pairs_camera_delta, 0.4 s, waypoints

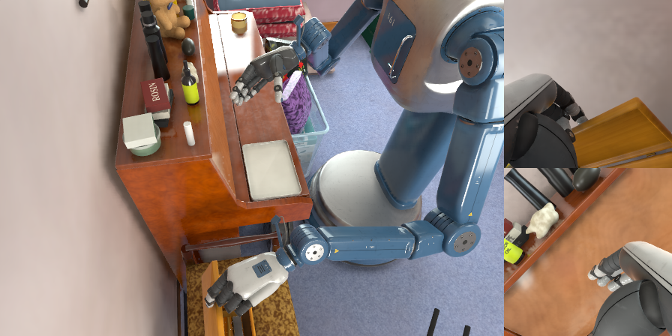R 12 -227 1024, -30 92 -25, -85 -14 50, 136, tips 21 -16 175, 30 148 177, 6 149 178, -18 150 173, -40 147 146. L -75 353 882, -49 71 50, 73 1 69, 45, tips 21 -21 175, 21 -112 176, 9 -62 105, -14 -57 93, -30 -55 85. Camera 1652, 0 -61 -80

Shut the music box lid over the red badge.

R: position x=+0 y=+0 z=+0 thumb thumb_x=+0 thumb_y=+0 thumb_z=+0 index index_x=+0 index_y=+0 index_z=+0 | L: position x=+27 y=+13 z=+22 rotation rx=-2.0 ry=-2.6 rz=+1.5 thumb thumb_x=+0 thumb_y=+0 thumb_z=+0 index index_x=+0 index_y=+0 index_z=+0 middle middle_x=+0 middle_y=+0 middle_z=+0 ring ring_x=+0 ring_y=+0 ring_z=+0 little little_x=+0 little_y=+0 little_z=+0
